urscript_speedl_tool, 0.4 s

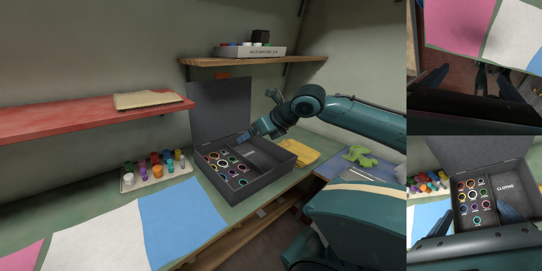R 174 262 448, -33 77 54, 85 0 52, 100. L -389 288 14, 0 100 0, 84 0 55, 110. Base. Head -33 30. Camera 497, 0 50 87, 100 0 0

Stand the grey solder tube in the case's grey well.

speedl(in_tool([0.000, 0.000, 0.000, 0.00, 0.00, 0.00]), a=5) # right
rq_move(23) # right
speedl(in_tool([0.000, 0.000, 0.000, 0.00, 0.00, 0.00]), a=5) # left
rq_move(0) # left
set_base([0.038, 0.018, 0.000])
set_head([0.00, 0.00])
